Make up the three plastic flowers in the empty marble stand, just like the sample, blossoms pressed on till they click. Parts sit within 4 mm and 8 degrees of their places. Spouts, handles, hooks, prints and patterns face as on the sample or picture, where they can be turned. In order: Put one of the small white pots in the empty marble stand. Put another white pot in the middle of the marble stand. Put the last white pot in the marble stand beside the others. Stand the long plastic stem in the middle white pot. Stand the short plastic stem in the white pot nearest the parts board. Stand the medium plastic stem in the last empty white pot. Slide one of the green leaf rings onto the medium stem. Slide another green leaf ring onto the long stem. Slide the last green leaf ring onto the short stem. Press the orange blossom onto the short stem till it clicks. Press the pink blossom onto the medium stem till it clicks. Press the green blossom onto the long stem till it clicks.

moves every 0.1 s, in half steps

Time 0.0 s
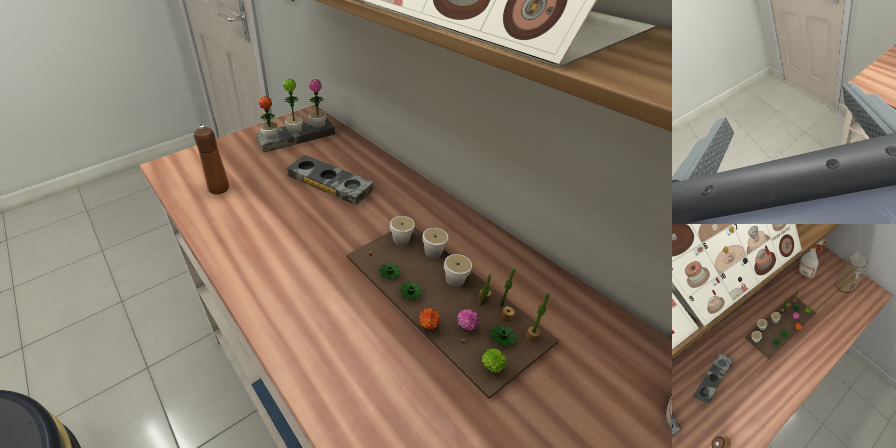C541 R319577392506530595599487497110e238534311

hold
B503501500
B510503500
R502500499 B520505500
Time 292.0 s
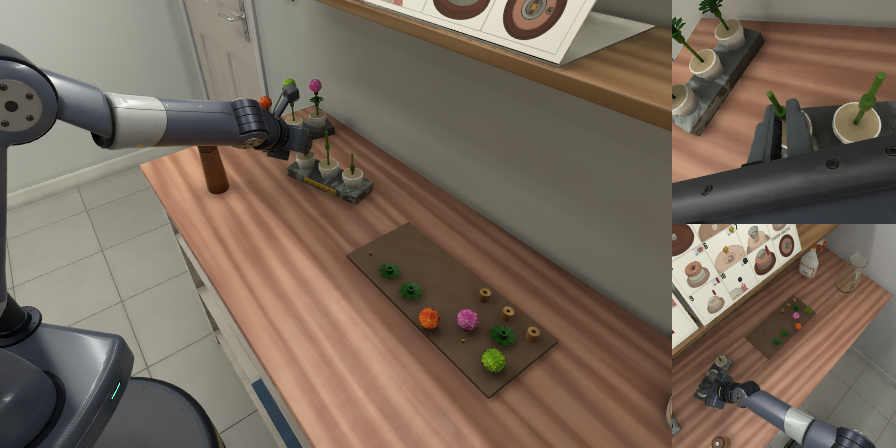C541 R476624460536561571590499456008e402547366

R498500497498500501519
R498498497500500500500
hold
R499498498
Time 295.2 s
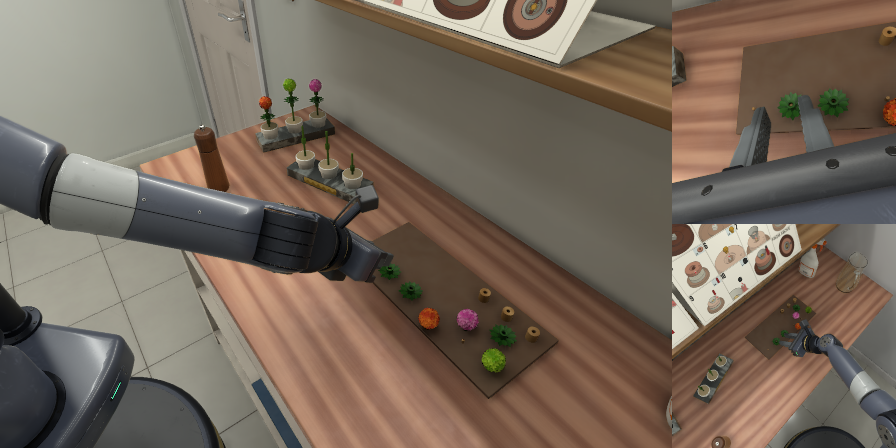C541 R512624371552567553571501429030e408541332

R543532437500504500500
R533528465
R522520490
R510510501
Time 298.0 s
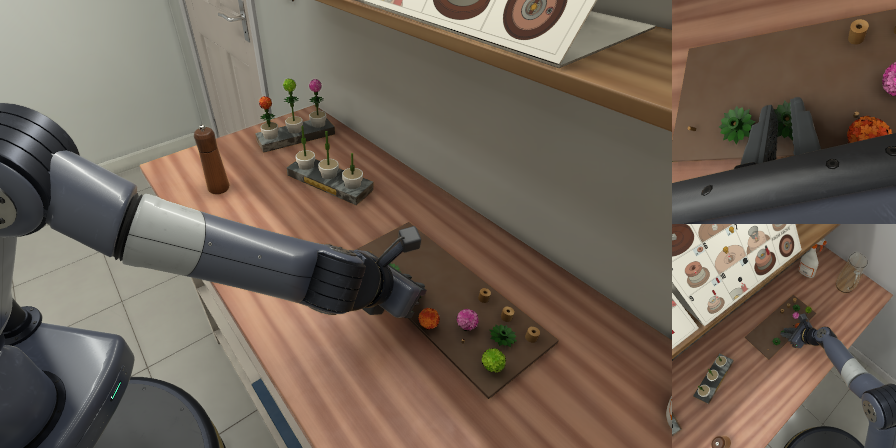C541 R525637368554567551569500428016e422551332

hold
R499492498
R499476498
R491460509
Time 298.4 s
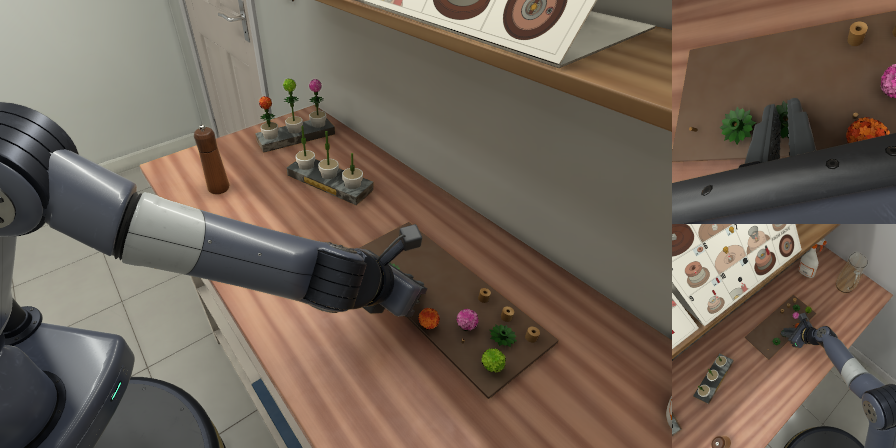C541 R525637368553568551569500428011e421550332

R481456527502496499497
R465458549500492500500
R454462569500490500500
R445466583500488500495
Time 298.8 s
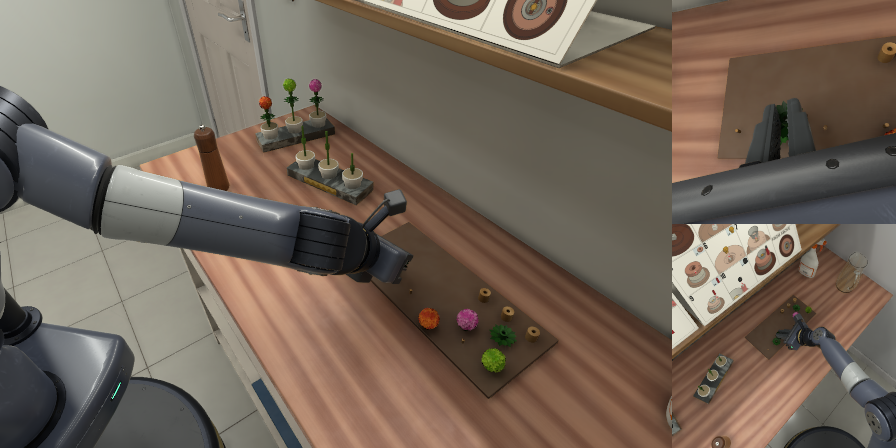C541 R518627378551567553573500431010e415546335

R445472586500488500500
R443474587500486500500
R442474585500484500500
R452478570501488502500
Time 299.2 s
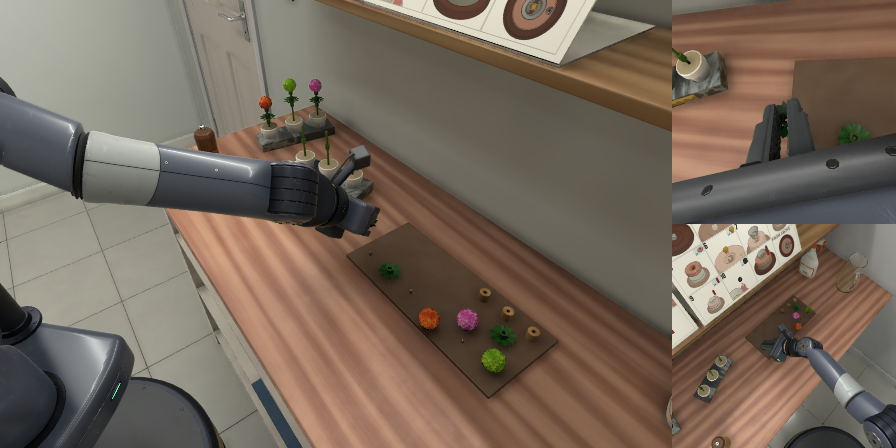C541 R506621397545568558579499439010e407542340

R477488533
R494496506502498499500
hold
hold
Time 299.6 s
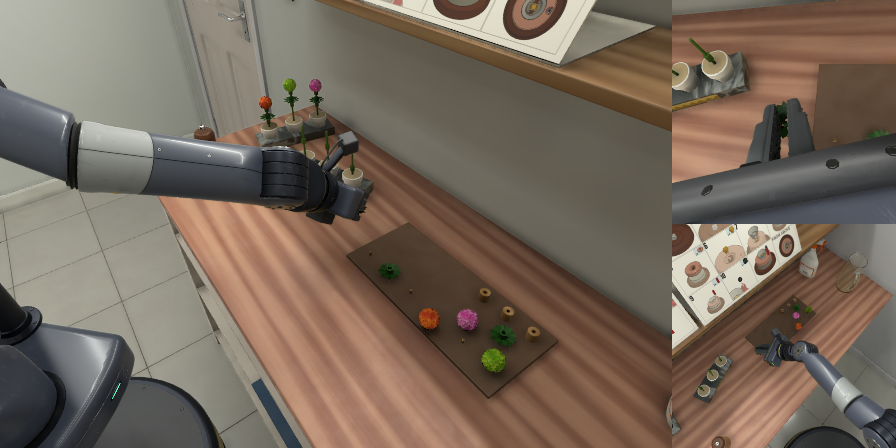C541 R503620401544567560581500441010e406541341

R499498498500500500506
hold
hold
R494496506
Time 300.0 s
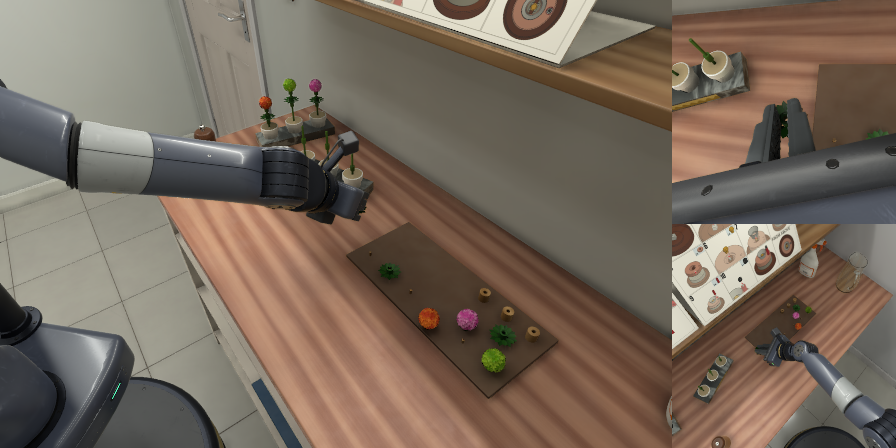C541 R503620401544567560581500441010e406541341

R488494516500498500500
R476488534500496500500
R463482553500492500500
R454478569500490500500
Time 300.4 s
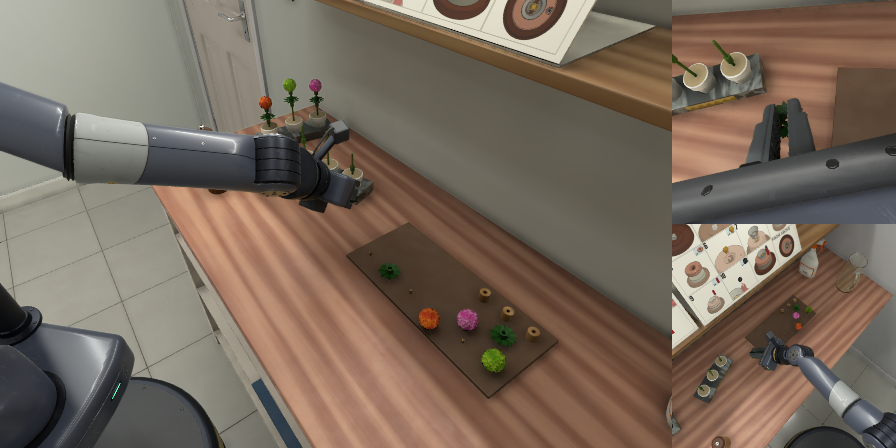C541 R499618408542567561583500444010e403540343

R446476580500486500500
R445474583502484499500
R445472586502484499500
R445472586500486500500
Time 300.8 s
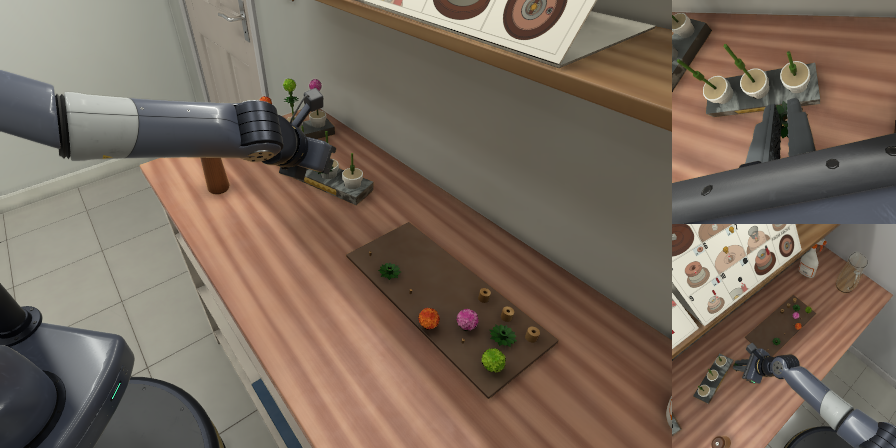C541 R487613426535567565588499453010e399539348

R444474584501486502500
R449476585503486501500
R454478590500486500500
R468484586500490500500
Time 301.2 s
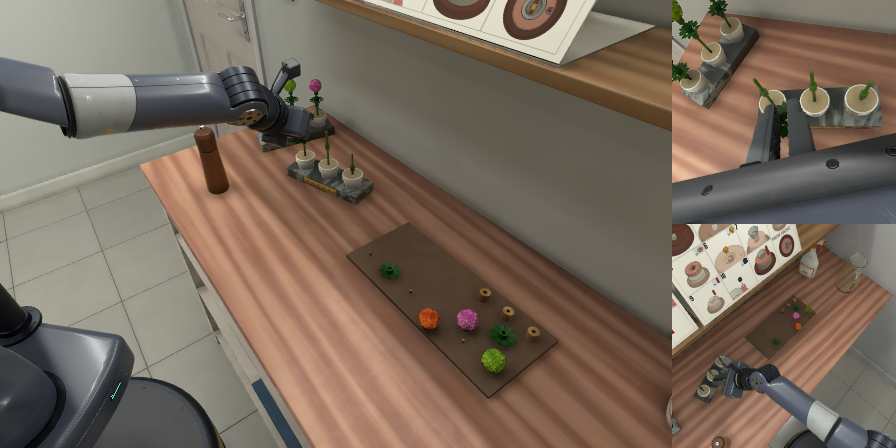C541 R476608446528567568592500462010e397540355

R485492579
R502498561
R512502534
R510502513
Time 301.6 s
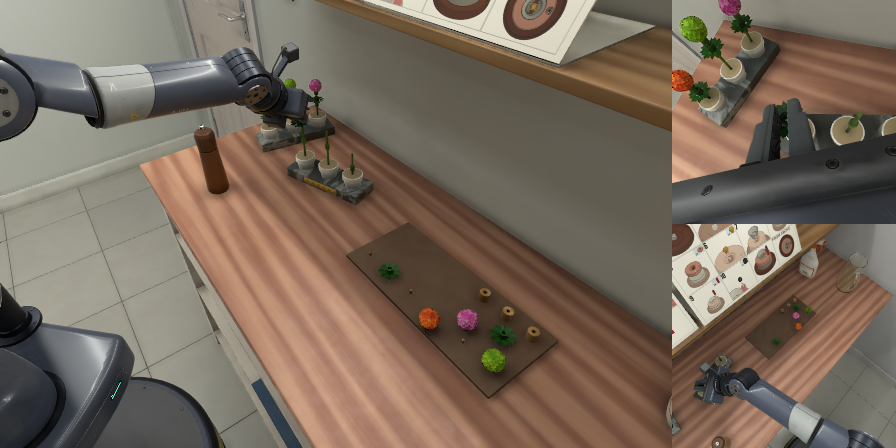C541 R475608459527567569593500464010e400544362

R504500503
R500498500
hold
hold
R499504498
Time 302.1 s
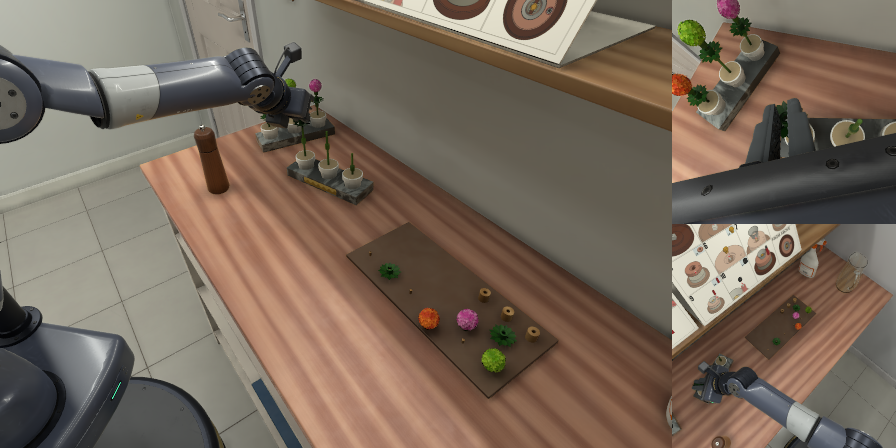C541 R476608460527567569593500464010e401545363

R499512498
R499516498
R499516498
R499522498
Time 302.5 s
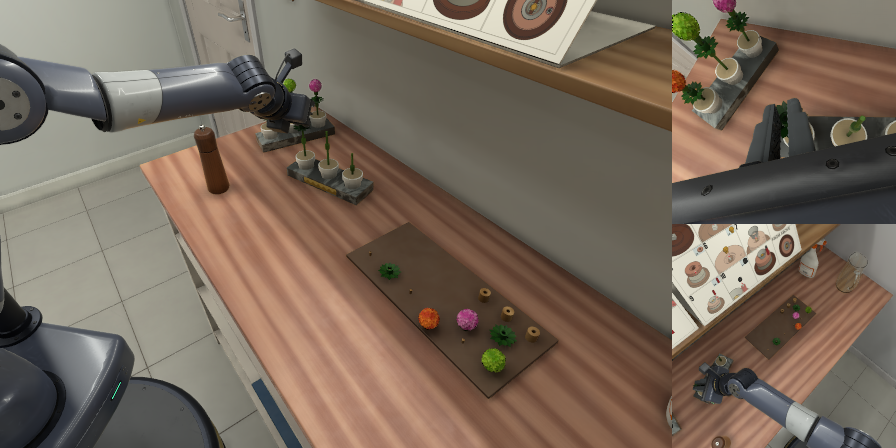C541 R476610460527567569593500464010e401546363

R499532498
R499530498
R499524498500500500514
R499512498
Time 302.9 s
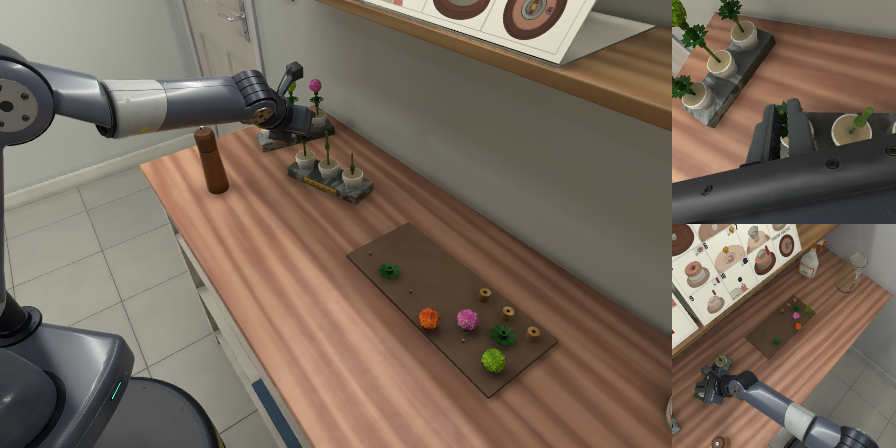C541 R476616460527567569593500464010e402547364

hold
hold
hold
hold
R500504496
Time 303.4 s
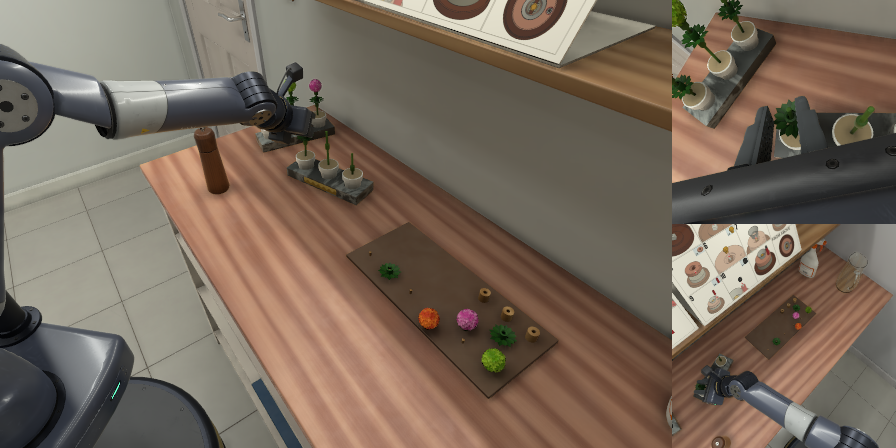C541 R476616460527566570593500464024e402547364

R500498496498500501496
hold
R499498498498500501496
hold
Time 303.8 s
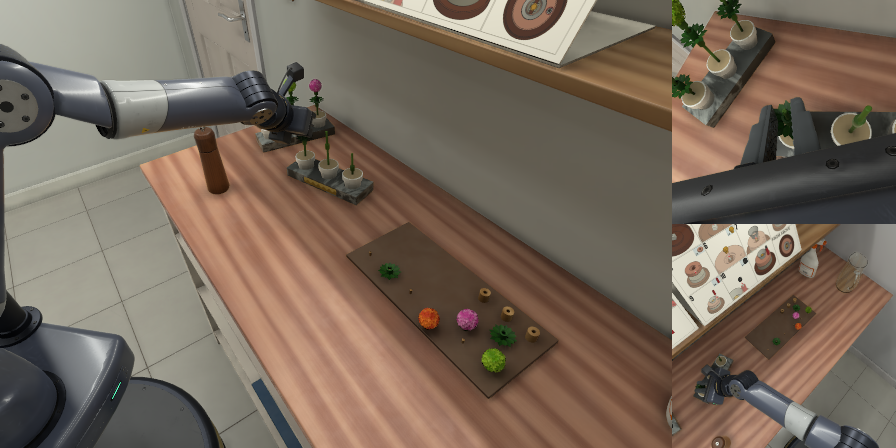C541 R476616460527567569593500464016e402547364

R499498498500500500496
hold
R499496498500500500497
hold
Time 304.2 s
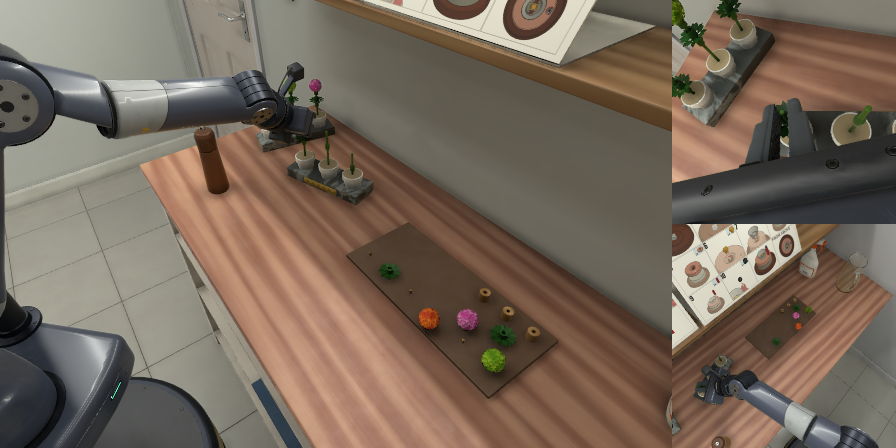C541 R476616460527567569593500464011e403547364

R498498501500500500497
hold
hold
R499502498
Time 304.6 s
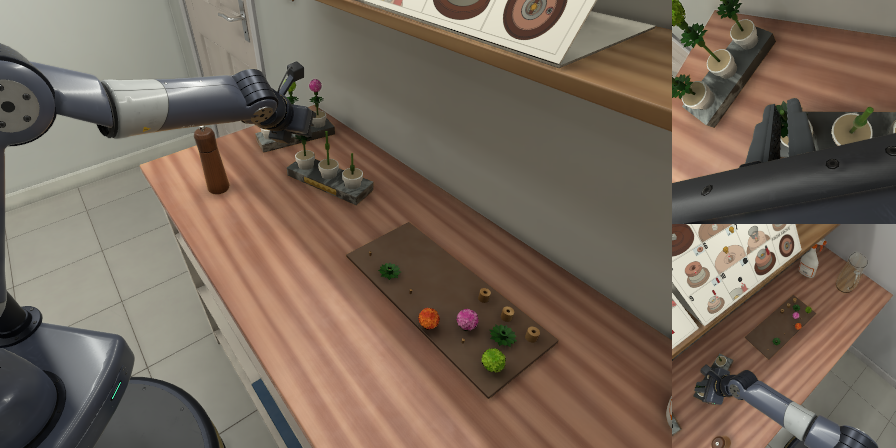C541 R476616460527567569593500464010e403547364

R499506498
R498510497
R499516498498500501500
R499520498
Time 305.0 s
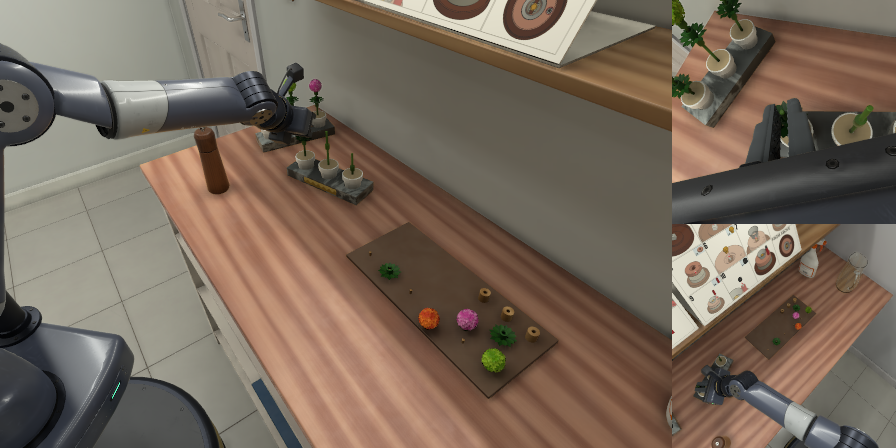C541 R476617460527567569593500464010e403547364

R499524498
hold
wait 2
R499506498
R499498498500500500514
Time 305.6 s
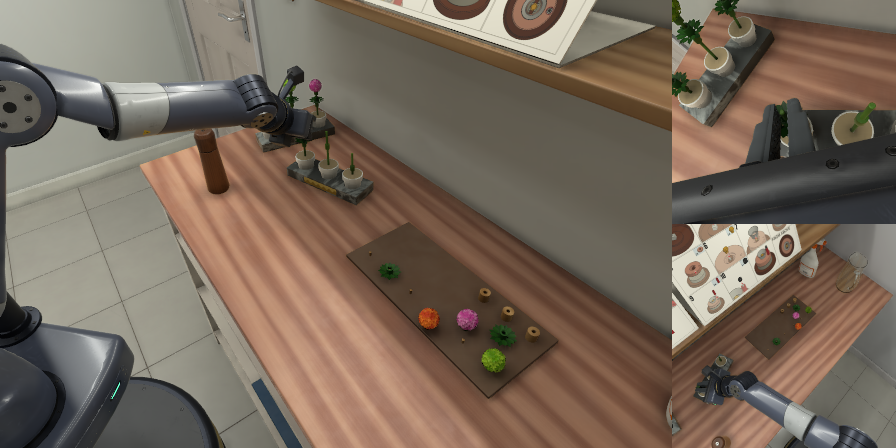C541 R476618460527567569593500464010e403547365

hold
hold
R499498498
hold
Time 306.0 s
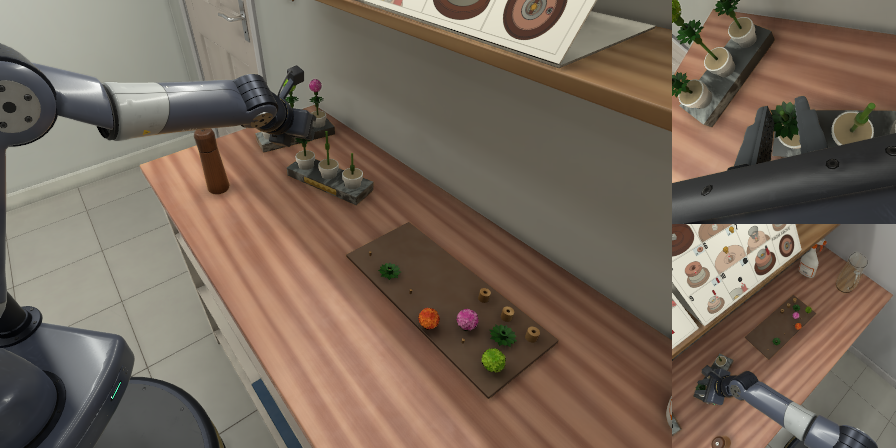C541 R476618460527567569593500464024e403547364

R499490498
R499482498
R499470498
R500460496
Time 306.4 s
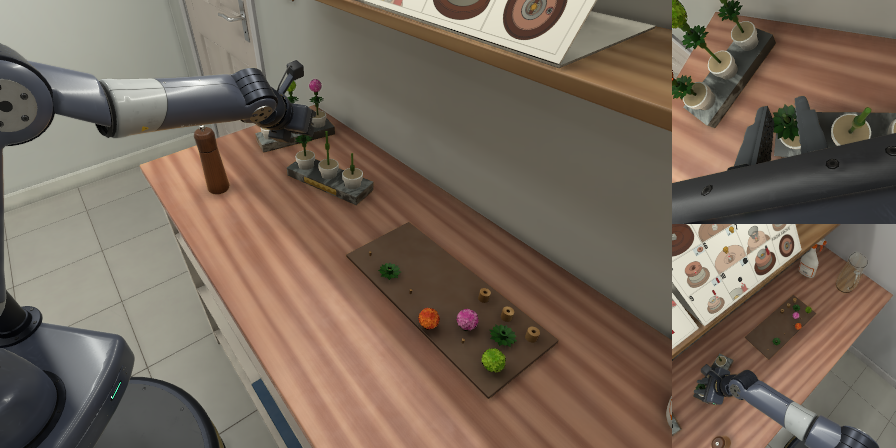C541 R476615460527567569593500464024e402546364

R506458478500502500500
R516464455500504500505
R524482427500508500500
R531500407500510500500
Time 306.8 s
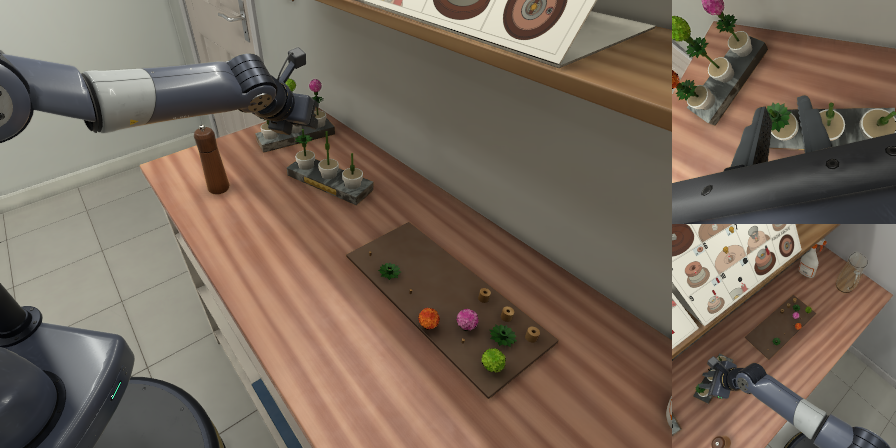C541 R479608453528567569592500462028e400543358

R533512399500512500500
R533518399500512500500
R533522402498512501500
R534522401498512501500
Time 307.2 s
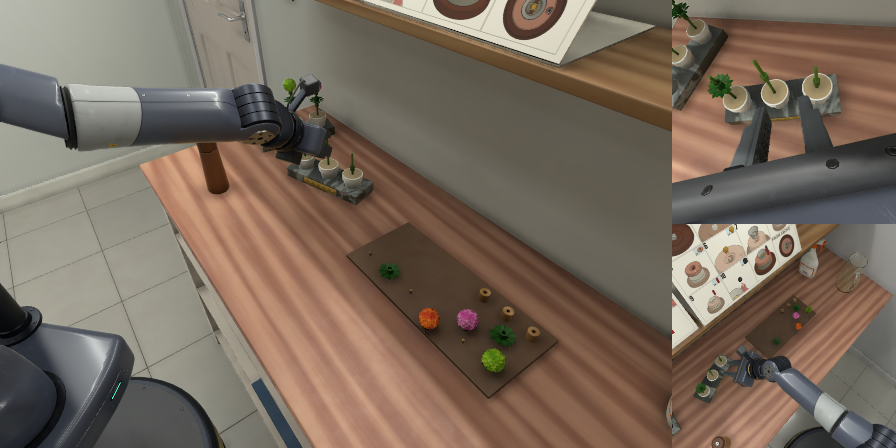C541 R486611432534567566589500454029e399540349

R536524400499514498500
R534522401499514498500
R533522399498514501500
R534522401498512501500
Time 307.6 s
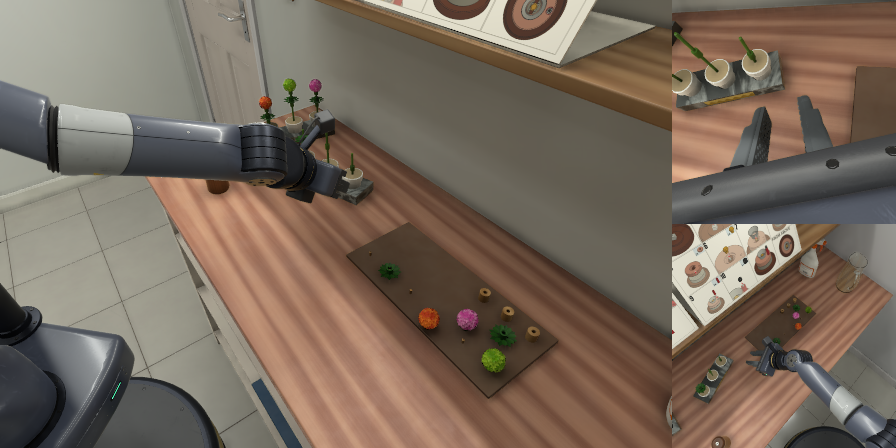C541 R495617408541568561583500444029e400538343

R534524401500512500500
R534524401500512500500
R534526401500512500500
R536528404500510500500
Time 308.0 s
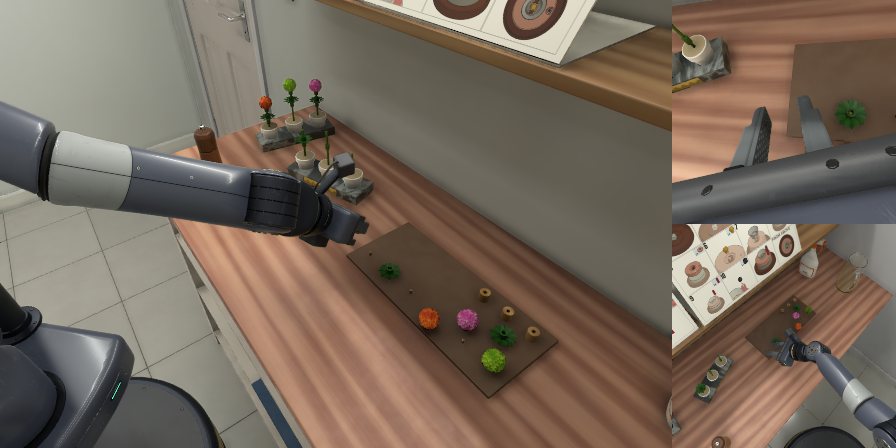C541 R502621389545568558578500438029e404539336

R539532419500508500500
R541534438
R532530466
R518522492
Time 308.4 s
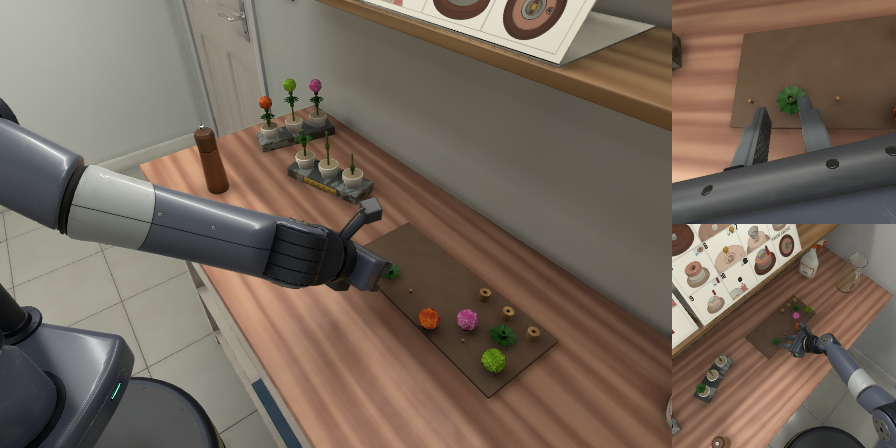C541 R511629373548568556576501434029e412543332

R507512501
hold
hold
R506504506500502500496
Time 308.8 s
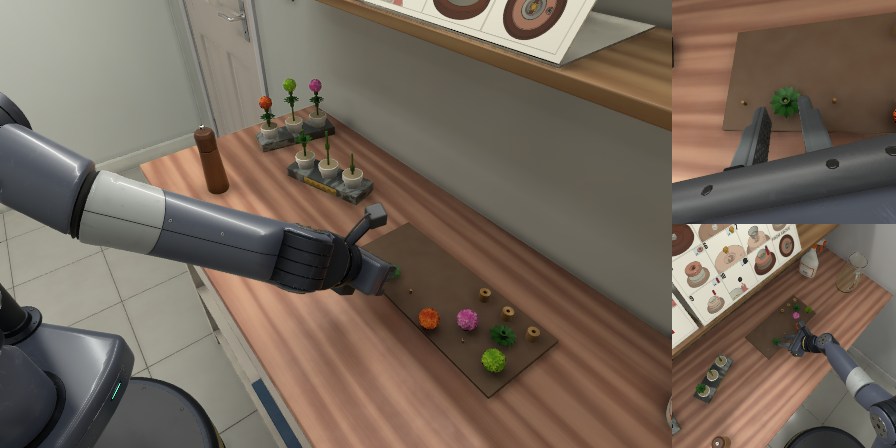C541 R512631373548568556576500434029e413544332

R511514512
R515522519
R519524522499500498500
R514520517
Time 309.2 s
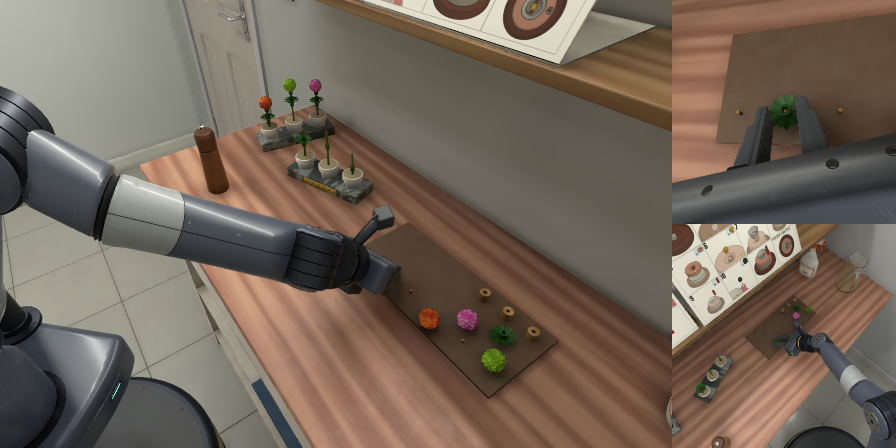C541 R516636377548568555575500434025e418548335

R508510510
R502502503500500500500
R500500500
hold
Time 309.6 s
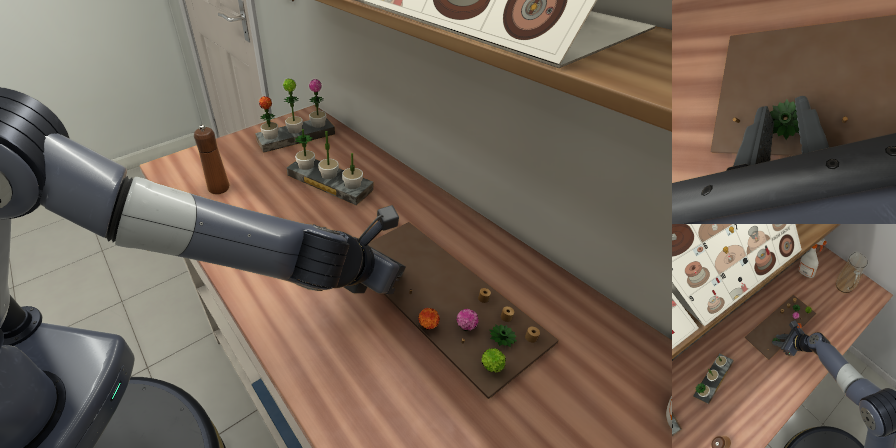C541 R517637379548568555575500434025e419549335

R497500499500500500496
hold
R499500498500500500496
hold
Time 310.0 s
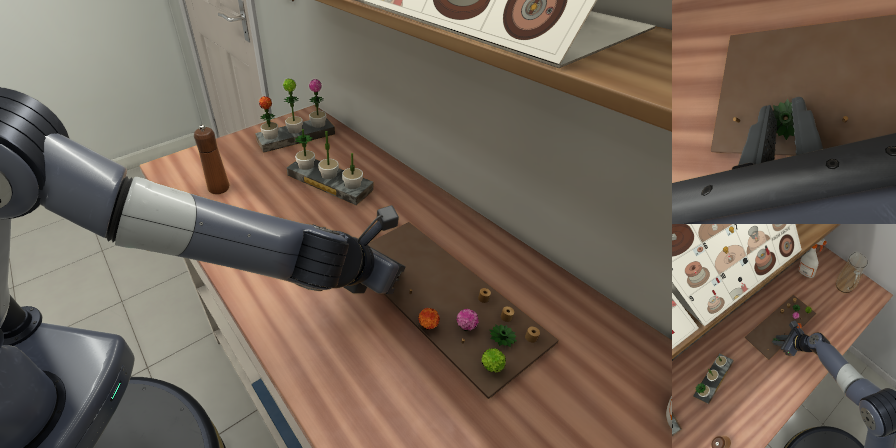C541 R517637379548568555575500434019e419549335

R499500498500500500496
hold
R498498501500500500496
hold
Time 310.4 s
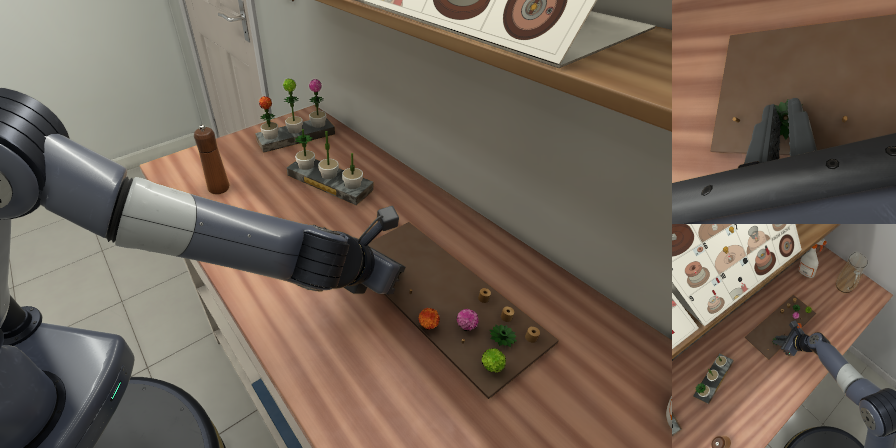C541 R517637379548568555575500434011e419549335

R499500498500500500497
R499500498
R499496498
R499482498
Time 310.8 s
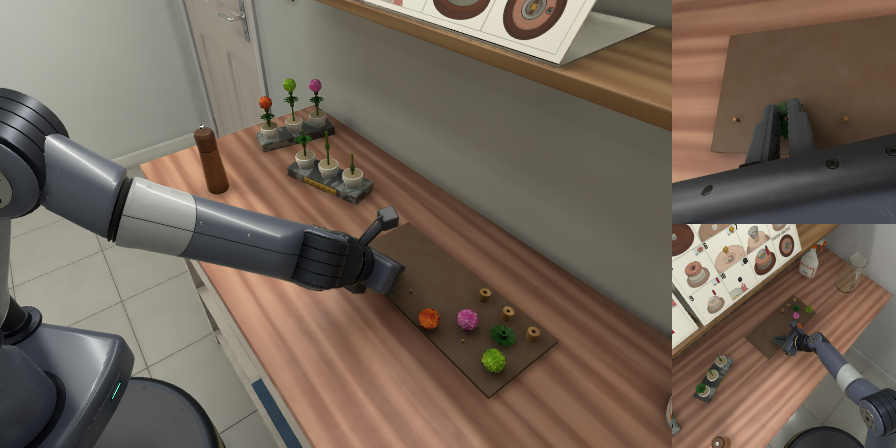C541 R517637379548568555575500434011e419549335

R497466504
R489452522500496500500
R480448546500492500500
R471446571500490500500
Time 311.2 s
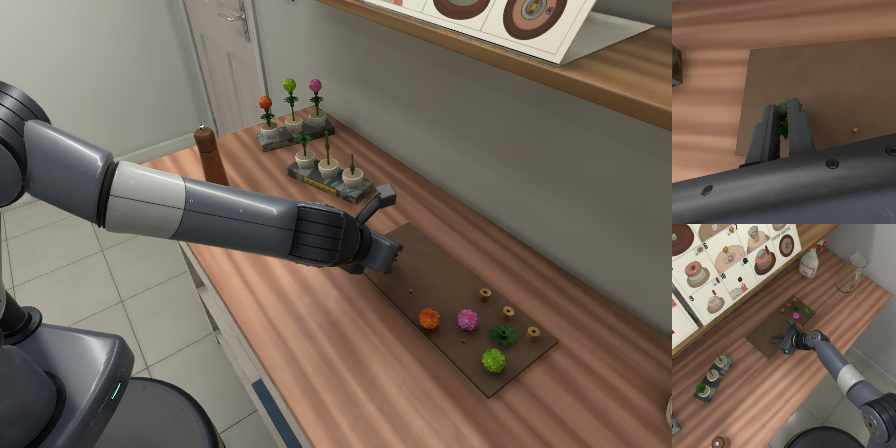C541 R515628384547568556577500436011e415546337

R464448588500486500500
R462450597500484500500
R461454595500484500500
R460454597502484499500
